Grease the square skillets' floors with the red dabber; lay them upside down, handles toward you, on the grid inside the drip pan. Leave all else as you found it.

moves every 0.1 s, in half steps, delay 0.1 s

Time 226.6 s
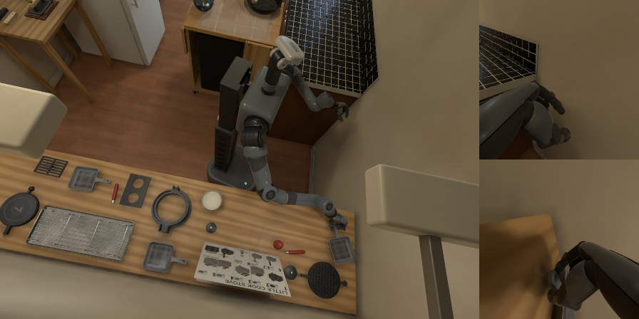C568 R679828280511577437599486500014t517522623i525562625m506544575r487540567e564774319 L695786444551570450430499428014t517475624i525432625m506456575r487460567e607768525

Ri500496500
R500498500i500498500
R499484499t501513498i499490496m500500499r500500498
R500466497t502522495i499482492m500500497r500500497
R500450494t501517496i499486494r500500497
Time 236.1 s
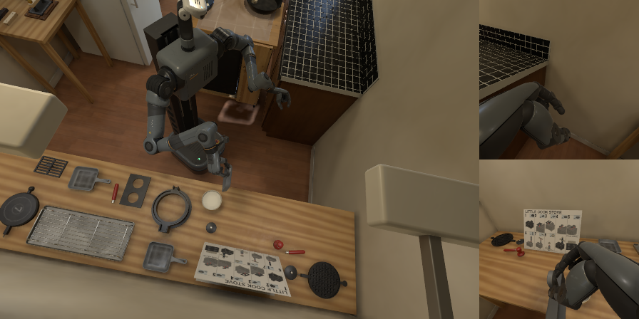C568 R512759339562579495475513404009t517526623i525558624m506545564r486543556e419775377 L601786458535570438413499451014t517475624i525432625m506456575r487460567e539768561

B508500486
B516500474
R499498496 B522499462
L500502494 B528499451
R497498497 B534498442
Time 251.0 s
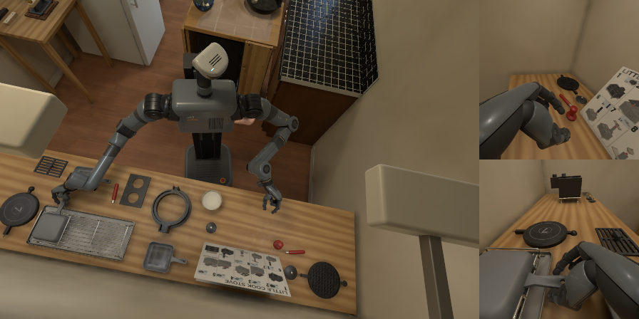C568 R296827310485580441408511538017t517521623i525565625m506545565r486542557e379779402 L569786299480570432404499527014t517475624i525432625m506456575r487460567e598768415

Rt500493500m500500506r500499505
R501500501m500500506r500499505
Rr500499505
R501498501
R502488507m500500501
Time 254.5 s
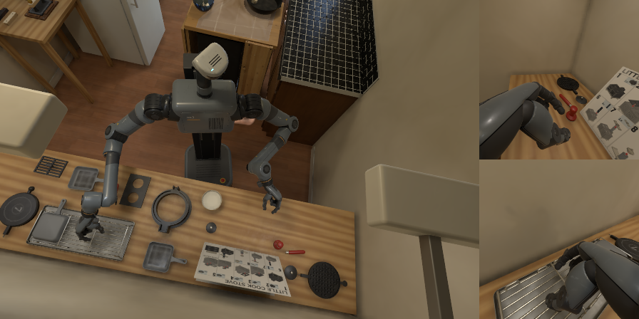C568 R359804266528589463412509453030t517515623i526578625m506544575r487540567e372770388 L569786299480570432404499527014t517475624i525432625m506456575r487460567e598768415

R596494456503468503500
R596494459503468503500
R597494463504468504500
R599494468504466504500e514492457
R600494472504466504500e515492459
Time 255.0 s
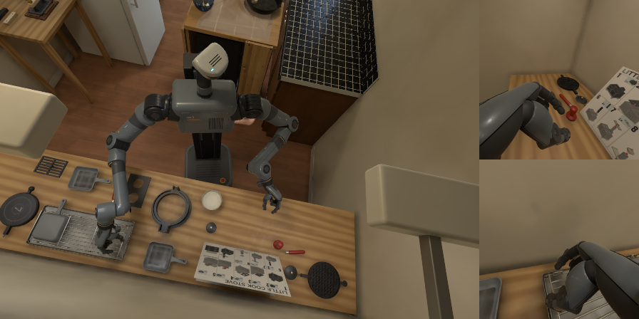C568 R386803255534591477430508429030t517515623i526578625m506544575r487540567e376769375 L569786299480570432404499527014t517475624i525432625m506456575r487460567e598768415

R600494475503468506500e521496459
R603496477501468504500e525498460
R603494480501466504500
R603494483503466506500
R580496489503474503500
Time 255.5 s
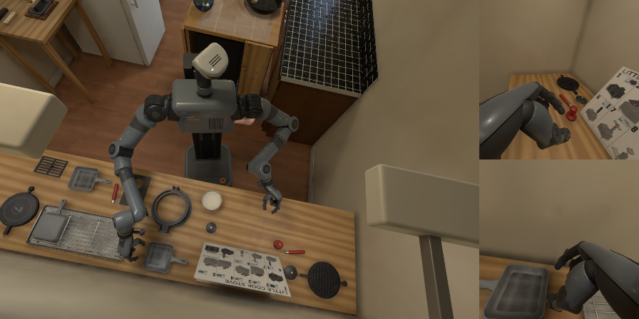C568 R415802249534594490455507411030t517515623i526578625m506544575r487540567e382768364 L569786299480570432404499527014t517475624i525432625m506456575r487460567e598768415

R538498495
R506500500500498500500
hold
hold
hold
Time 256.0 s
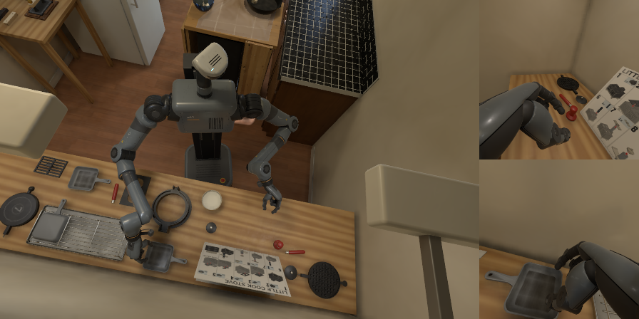C568 R422801248533594494463507407030t517515623i526578625m506544575r487540567e385768359 L569786299480570432404499527014t517475624i525432625m506456575r487460567e598768415

hold
R501500499
hold
hold
hold
R538518487
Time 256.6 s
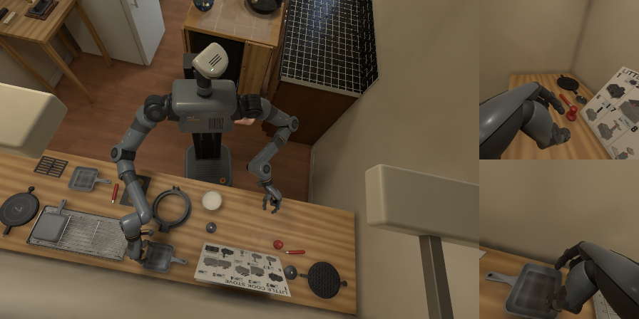C568 R422802248534594494463507407030t517515623i526578625m506544575r487540567e385768359 L569786299480570432404499527014t517475624i525432625m506456575r487460567e598768415

R577538475
R596546468
R596546468
R592544472
R585544473
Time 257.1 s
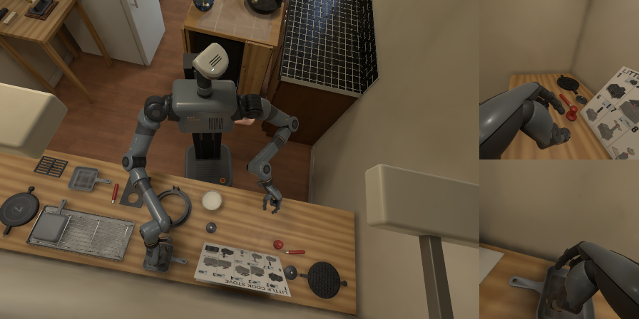C568 R444812241534594495463508407030t517515623i526578625m506544575r487540567e399771351 L570786299480570432404499527014t517475624i525432625m506456575r487460567e598768415

R568544479
R548546485
R527542493e525500491
R511536497
R504530499
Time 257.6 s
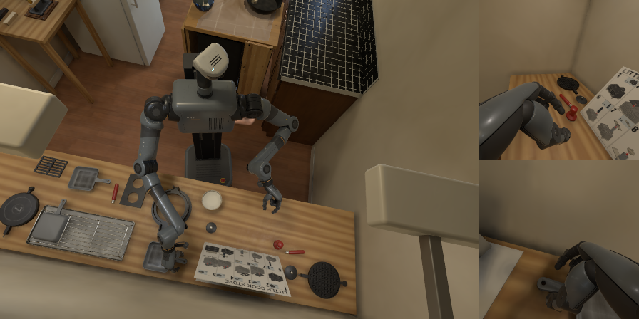C568 R458824236533594494463508407030t517515623i526578625m506544575r487540567e413772345 L570786299480570432404499527014t517475624i525432625m506456575r487460567e598768415

R503528500
R500518500
hold
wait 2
Rt500505500i500495500
hold
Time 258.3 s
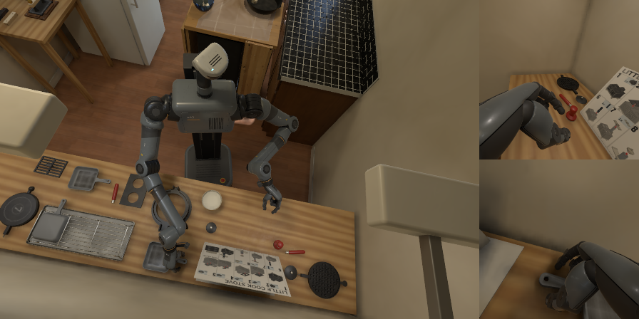C568 R458829236534594494463507407030t517515623i526578625m506544575r487540567e415772345 L569786299480570432404499527014t517475624i525432625m506456575r487460567e598768415

Rt500505500i500495500
Rt500504500i500495500
Ri500496500
Rt500503500i500496500
Rt500503500i500496500
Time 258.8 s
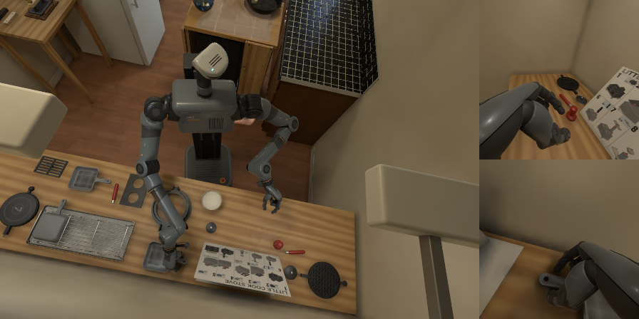C568 R458829236534594494463507407020t517521623i526570625m506544575r487540567e415772345 L569786299480570432404499527014t517475624i525432625m506456575r487460567e598768415

Rt500503500i500496500
Rt500503500i500495500
Rt500504500i500495500
Rt500499500i500495500
Ri500495500
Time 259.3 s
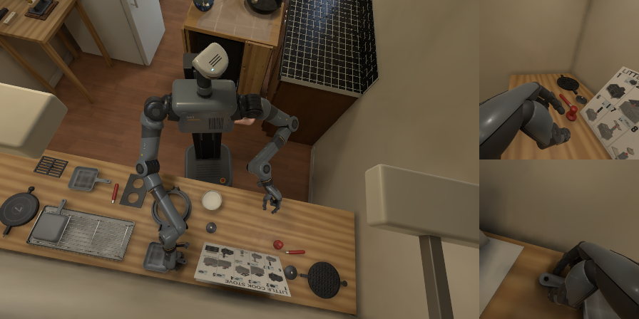C568 R458829236534594494463507407013t517524623i525563625m506544575r487540567e415772345 L569786299480570432404499527014t517475624i525432625m506456575r487460567e598768415

Ri500495500
Rt500507499i499494498m500500499
Rt502520495i499483492m500500497r500500497
Rt502527492i498477488
R499490501499500499500t503525492i498478489m500500497r500500497
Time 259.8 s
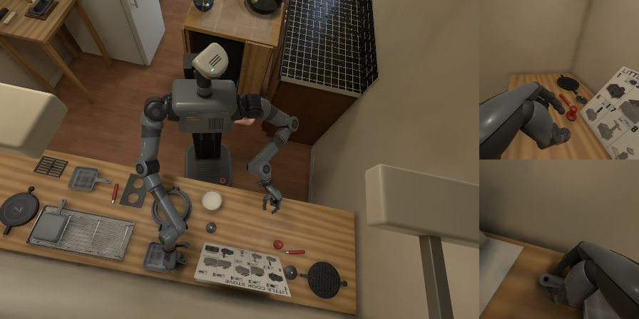C568 R458829236534594494463508407010t517525623i525559624m506544574r487540566e415772345 L569786299480570432404499527014t517475624i525432625m506456575r487460567e598768415

R494474503499500496500t503526491i498476488m500500497r500500497
R489454503498500493500t505529490i498473486m500500497r500500497
R480438503498500490500t505532488i497470484m500500497r500500497
R473434505497500489500t506534487i498469482m500500497r500500497
R466434506497498489500m500500497
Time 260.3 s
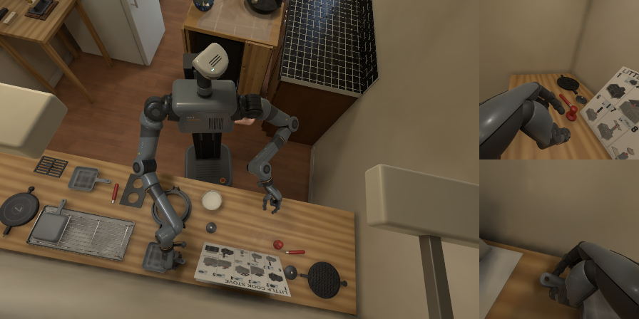C568 R456820237538592493463508408008t515527623i525558624m506544569r487540561e410772347 L569786299480570432404499527014t517475624i525432625m506456575r487460567e598768415

R462436508498498487500m500500497r500501497
R455438509498500487500
R449442509498500487500t507534486m500500497e452488515
R445448511498498490500m500501498r500501499e451486516
R442452511498498490500e456488519
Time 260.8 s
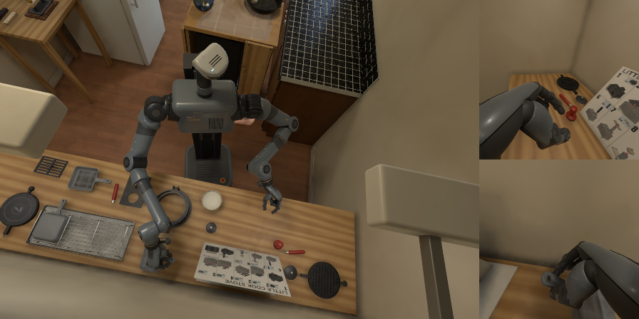C568 R446803239549587491464511407008t515527623i525558624m506544565r487541557e399771351 L569786299480570432404499527014t517475624i525432625m506456575r487460567e598768415

R436458511498500490500e459488522
R434464511498500490500
R432472512
R435470512500500497500
R441462512
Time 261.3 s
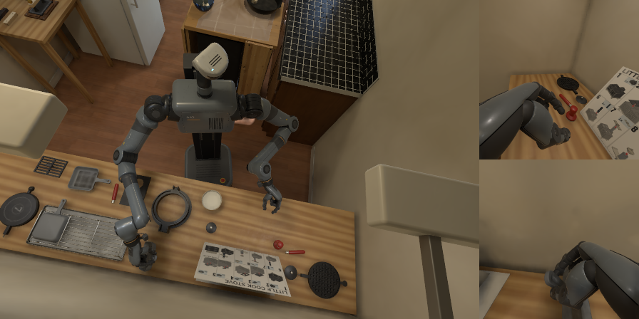C568 R429793241556582490465512407008t514527623i525558624m506545564r486542557e388767356 L569786299480570432404499527014t517475624i525432625m506456575r487460567e598768415

R452448509
R465430505499502501500t511533487r500501500
R462424505499508501500
R443432504500520503500
R428446502501530504500
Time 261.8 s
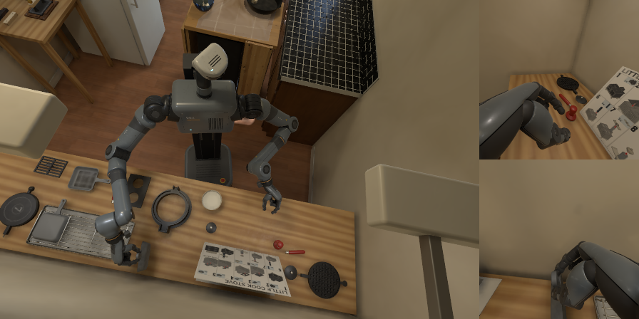C568 R416779243556582488462512408007t512528623i525558624m506545564r486543557e381762358 L569786298480570432404499527014t517475624i525432625m506456575r487460567e598768415

R421460501501534504500t512533486
R419470502501536504500
R421474507501538504500e482486513
R422474514501538504500e480486514
R422478517501538504500e485490513
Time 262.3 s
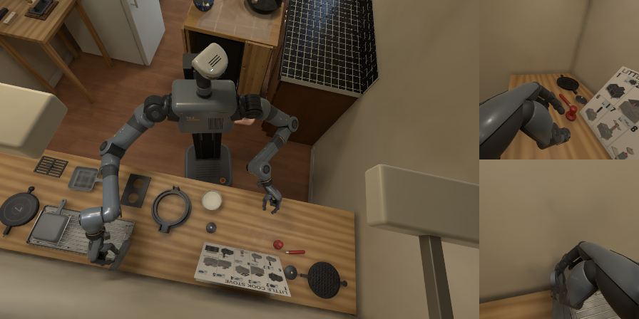C568 R394770243547584473435512425008t513528623i525558624m506545564r486543557e376758361 L569786298480570432404499527014t517475624i525432625m506456575r487460567e598768415

R421480521501538504500e486490512
R420484525503538503500t512533486i497468482e486490514
R423486528504536504500e486490514
R425486534504536504500e486492514
R427490538503538503500e487494516
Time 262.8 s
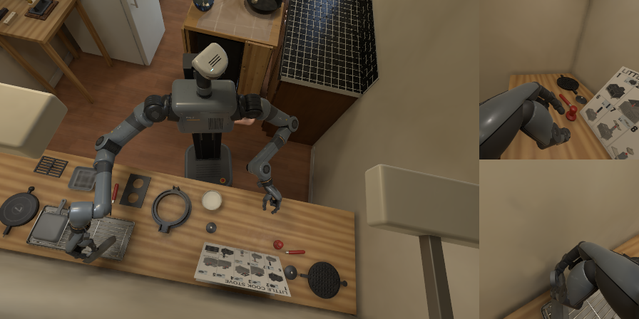C568 R372766248532586461412511453008t514528623i525558624m506545564r486543557e372756365 L569786298480570432404499527014t517475624i525432625m506456575r487460567e598768415

R430490541503538503500e487494516
R433494543506538503500e489494517
R436496546506536503500
R438498549504536501500
R443500553504536501500
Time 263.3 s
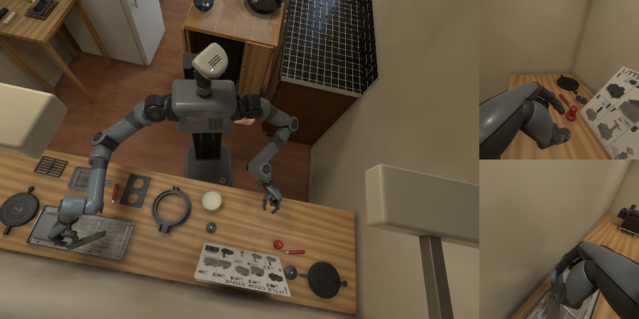C568 R352766259515588455401510487008t516527623i525559625m506545564r486543557e369754369 L569786298480570432404499527014t517475624i525432625m506456575r487460567e598768415

R446502556504536501500
R450506557504536501500
R453506554504534501500
R460506550506530500500e492496514
R468504541504526499500
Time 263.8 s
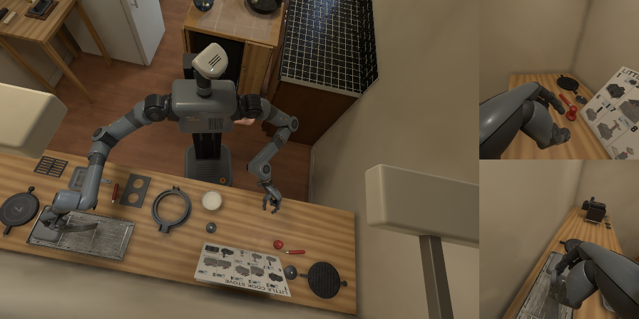C568 R336768274499590455403510521008t516527623i525559625m506545564r486543557e367756375 L569786298480570432404499527014t517475624i525432625m506456575r487460567e598768415

R476502533503520500500
R488498521501512501500
R496496510
hold
Rt511534485
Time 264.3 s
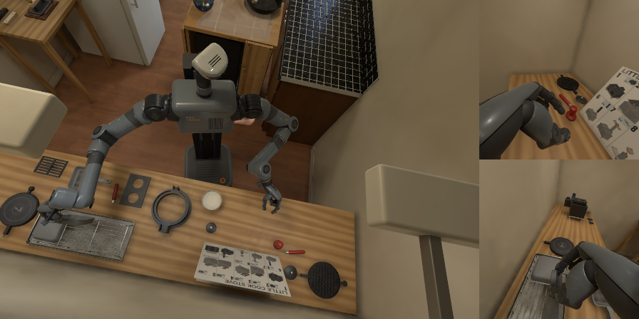C568 R330770281493590458407509536008t516527623i525559625m506545564r486543557e366756377 L569786298480570432404499527014t517475624i525432625m506456575r487460567e598768415

hold
R501494504501500499500
R501494501500500500500
R501496496494500500500
R498498490490500502500t507534486i498467481
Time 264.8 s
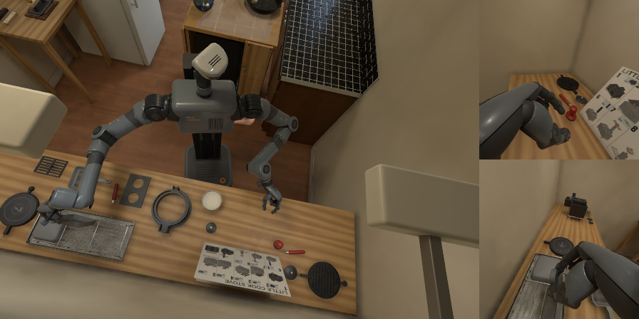C568 R330770281493591458407509536009t519527623i525559625m506545564r486543557e366756377 L569786298480570432404499527014t517475624i525432625m506456575r487460567e598768415

R496500485486500503500
R495502479480500503500
R497502475477498503500
R497504472475498503500
R495504470473500505500
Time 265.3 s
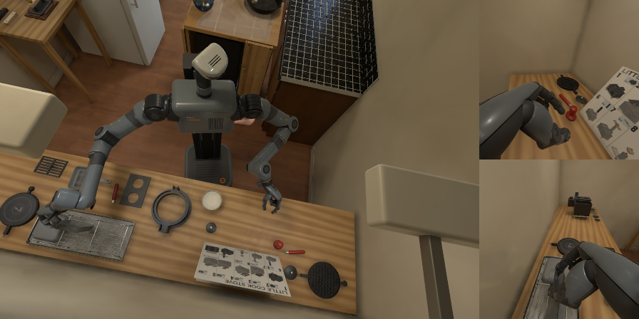C568 R328771275491583445407512534009t519527623i525559625m506545564r486543557e368759378 L569786298480570432404499527014t517475624i525432625m506456575r487460567e598768415

R494504472473500505500t507534485
R494502475476498505500
R495504479480498503500e504508504
R497500483483500503500e503506503
R498498487487500502500e503506503
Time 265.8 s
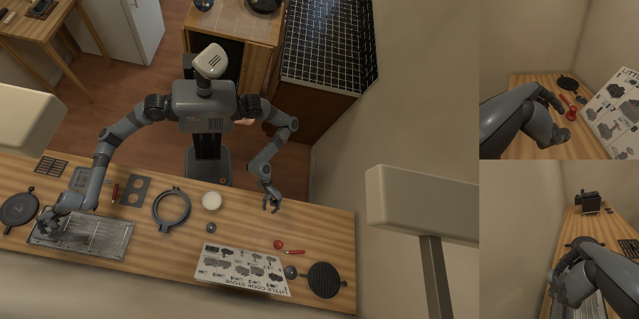C568 R326774266489569428406515530008t517527623i525559625m506545564r486543557e370763379 L569786298480570432404499527014t517475624i525432625m506456575r487460567e598768415

R501496496493500502500
R503494500
hold
hold
hold
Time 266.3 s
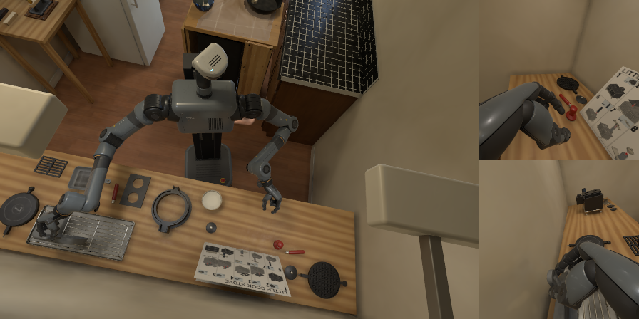C568 R326774264488565425406516529008t517527623i525559625m506545564r486543557e370764379 L569786298480570432404499527014t517475624i525432625m506456575r487460567e598768415

hold
R501492504
hold
R501492504
hold
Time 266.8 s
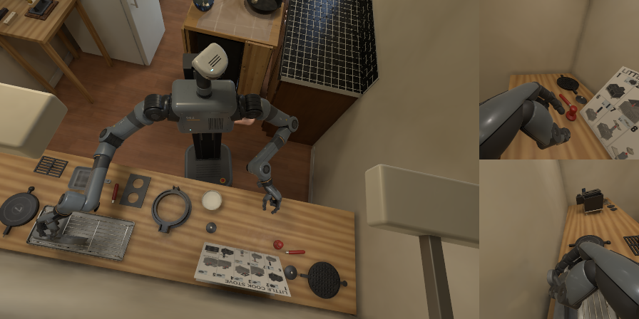C568 R326774264488565425406516529008t517527623i525559625m506545564r486543557e370764379 L569786298480570432404499527014t517475624i525432625m506456575r487460567e598768415

R503494503
R503494503
R503496500499502501500
R503498497496506504500
R503506497497508506500
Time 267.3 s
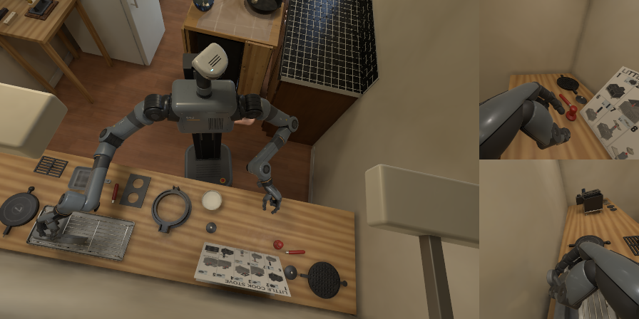C568 R326774264487564425406515529008t517527623i525559625m506545564r486543557e370764379 L569786298480570432404499527014t517475624i525432625m506456575r487460567e598768415

R503518500
R501526501
R501526504497500500500
R501522504
R501518504
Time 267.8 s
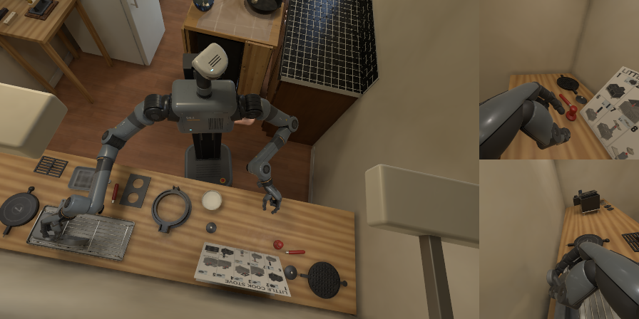C568 R326780263483563424406513533008t517527623i525559625m506545564r486543557e372766378 L569786298480570432404499527014t517475624i525432625m506456575r487460567e598768415

R501510501
hold
hold
hold
hold
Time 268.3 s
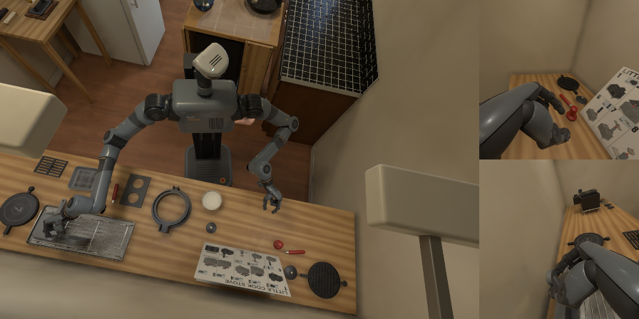C568 R326782263483562424406513532009t517527623i525559624m506545564r486543557e373767378 L570786299480570432404499527014t517475624i525432625m506456575r487460567e598768415

R500500517t507535485i498469482e492498517
R503496534501500499500e486498534
R505496547503498500500
R506498554503498500500
R508500558504500499500
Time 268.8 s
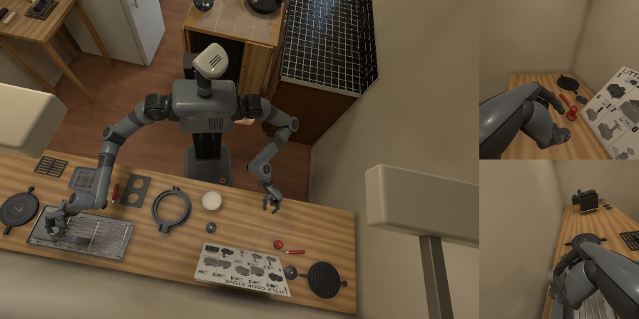C568 R327781269483563424406513532009t516527623i525558624m506545564r486543557e371768385 L569786299480570432404499527014t517475624i525432625m506456575r487460567e598768415

R511502561504500499500
R512506562506500500500e495502554
R514512563508500500500e496500555
R512518565508500500500e499502555
R512526562507500498500e504504554
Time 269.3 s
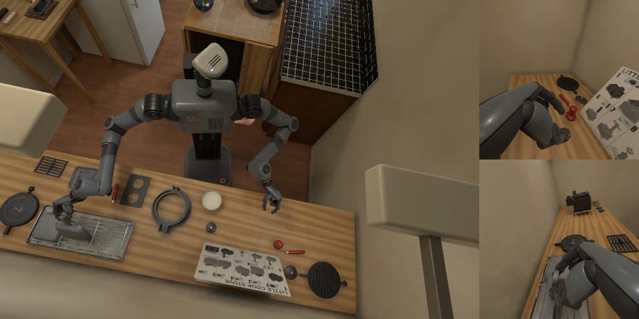C568 R330784286484567427406512533009t517527623i525558624m506545564r486543557e370769400 L569786298480570432404499527014t517475624i525432625m506456575r487460567e598768415

R511532558507500498500
R509538551
R508540547504500499500
R508538538
R505524521
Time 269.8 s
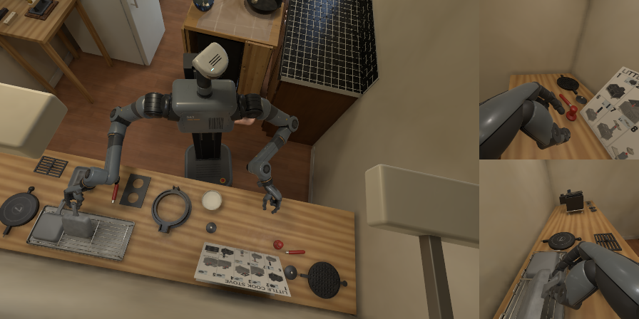C568 R332792301484570430406511533009t517527623i525558624m506545564r486543557e373771414 L569786299480570432404499527014t517475624i525432625m506456575r487460567e598768415

R501510504
hold
hold
hold
hold
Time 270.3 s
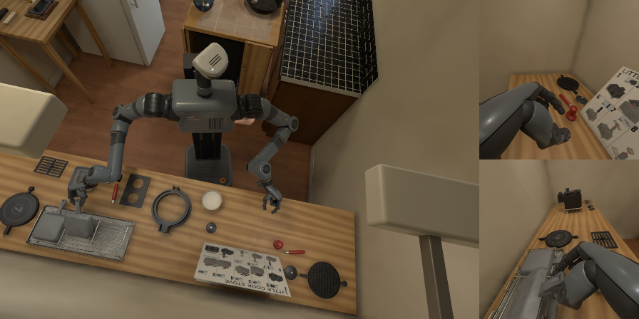C568 R333795304484570431406512533009t517527623i525558624m506545564r486543557e374772417 L569786299480570432404499527014t517475624i525432625m506456575r487460567e598768415

hold
hold
hold
hold
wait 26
R504518513504500501500e499496510
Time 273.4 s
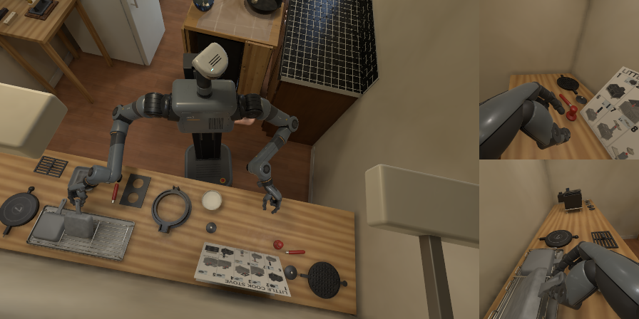C568 R333796304484570431406512533009t517527623i525558624m506545564r486543557e374772417 L569786299480570432404499527014t517475624i525432625m506456575r487460567e598768415

R506538523507500501500e503498520
R506550517508500500500e506504511
R503552503508500500500e506508497
R498550487507500498500e503510483
R497546477507500498500e501510473
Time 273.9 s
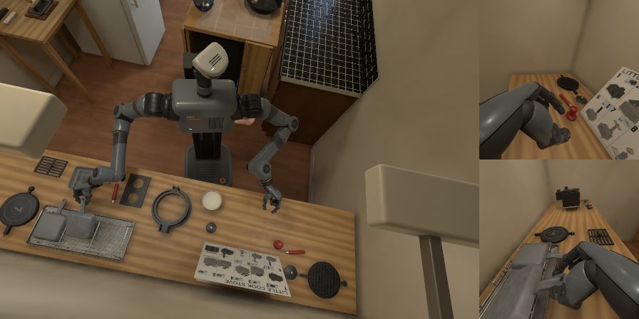C568 R334805308484574435406509534009t517527623i525558624m506545564r486543557e375773419 L569786299480570432404499527014t517475624i525432625m506456575r487460567e598768415

R497540475506500500500e501508467
R495534476506500500500
R497532480
R498530484504500499500
R498530493504500499500
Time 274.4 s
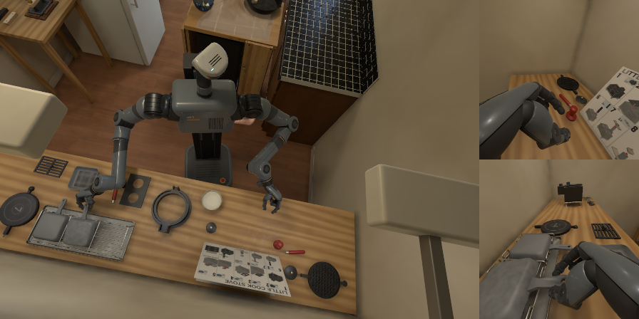C568 R333817302484577438406508534009t517527623i525558624m506545564r486543557e376775411 L569786299480570432404499527014t517475624i525432625m506456575r487460567e598768415

R500530497506500500500
R500528500
R501524501503500500500
R501514501
hold
